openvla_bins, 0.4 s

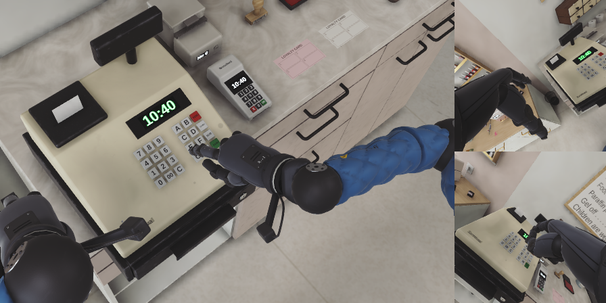R -5 35 944, -25 23 94, -70 -71 -1, 0, tips 35 77 95, 30 110 121, 6 41 65, -13 38 60. L -217 117 673, -5 47 88, 64 69 -33, 96, tips 17 13 122, 29 -106 123, 6 -107 125, -18 -107 121. Camera 2004, 6 -47 -88

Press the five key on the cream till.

done
